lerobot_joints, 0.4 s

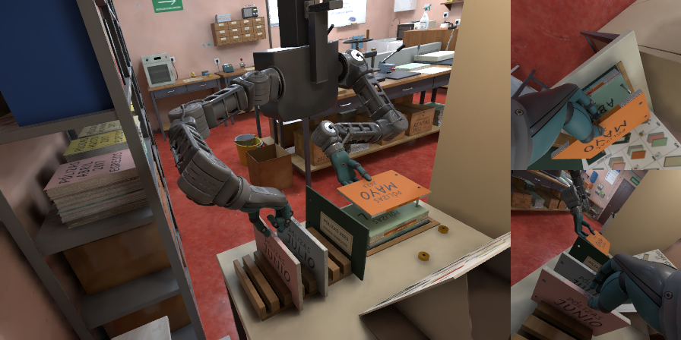R joints 72 74 -70 64 128 -93 -93, 494 -526 167, 1 11 -99, 12 99 11, 15, tips 15 32 124, 24 62 125, 6 62 125, -10 40 66. L joints 46 1 -85 105 -6 -96 -104, 451 -143 111, 98 -17 0, 0 -2 100, 4, tips 15 -34 124, 22 -53 124, 3 -52 125, -12 -52 121. Torso joints 303. Base. Camera 918 -785 569, -78 43 -45, 54 83 -12
{"right_j1.pos": 72.2, "right_j2.pos": 74.1, "right_j3.pos": -70.2, "right_j4.pos": 63.5, "right_j5.pos": 127.6, "right_j6.pos": -93.1, "right_j7.pos": -92.8, "right_grip.pos": 16, "right_thumb_x.pos": 14.9, "right_thumb_y.pos": 31.8, "right_thumb_z.pos": 124.5, "right_index_x.pos": 23.6, "right_index_y.pos": 61.6, "right_index_z.pos": 125.3, "right_middle_x.pos": 6.3, "right_middle_y.pos": 62.1, "right_middle_z.pos": 125.5, "right_ring_x.pos": -10.1, "right_ring_y.pos": 40.2, "right_ring_z.pos": 66.2, "left_j1.pos": 45.9, "left_j2.pos": 0.6, "left_j3.pos": -84.7, "left_j4.pos": 105.0, "left_j5.pos": -5.9, "left_j6.pos": -96.4, "left_j7.pos": -103.8, "left_grip.pos": 4, "left_thumb_x.pos": 14.9, "left_thumb_y.pos": -33.6, "left_thumb_z.pos": 123.9, "left_index_x.pos": 21.8, "left_index_y.pos": -52.5, "left_index_z.pos": 124.4, "left_middle_x.pos": 2.6, "left_middle_y.pos": -52.0, "left_middle_z.pos": 124.6, "left_ring_x.pos": -12.5, "left_ring_y.pos": -51.8, "left_ring_z.pos": 121.0, "t1.pos": 303.3, "forward.pos": 0.0, "left.pos": 0.0, "turn_left.pos": 0.0}

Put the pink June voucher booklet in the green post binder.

{"right_j1.pos": 72.2, "right_j2.pos": 74.0, "right_j3.pos": -70.2, "right_j4.pos": 63.5, "right_j5.pos": 127.6, "right_j6.pos": -93.1, "right_j7.pos": -92.9, "right_grip.pos": 15, "right_thumb_x.pos": 15.1, "right_thumb_y.pos": 32.0, "right_thumb_z.pos": 124.4, "right_index_x.pos": 23.6, "right_index_y.pos": 61.9, "right_index_z.pos": 125.3, "right_middle_x.pos": 6.3, "right_middle_y.pos": 62.0, "right_middle_z.pos": 125.5, "right_ring_x.pos": -10.0, "right_ring_y.pos": 40.3, "right_ring_z.pos": 65.7, "left_j1.pos": 44.5, "left_j2.pos": 2.6, "left_j3.pos": -86.0, "left_j4.pos": 105.0, "left_j5.pos": -8.5, "left_j6.pos": -91.5, "left_j7.pos": -100.5, "left_grip.pos": 0, "left_thumb_x.pos": 13.5, "left_thumb_y.pos": -68.3, "left_thumb_z.pos": 106.8, "left_index_x.pos": 19.1, "left_index_y.pos": -33.9, "left_index_z.pos": 115.0, "left_middle_x.pos": 4.6, "left_middle_y.pos": -41.5, "left_middle_z.pos": 119.1, "left_ring_x.pos": -11.6, "left_ring_y.pos": -49.9, "left_ring_z.pos": 119.7, "t1.pos": 303.3, "forward.pos": 0.0, "left.pos": 0.1, "turn_left.pos": 0.0}
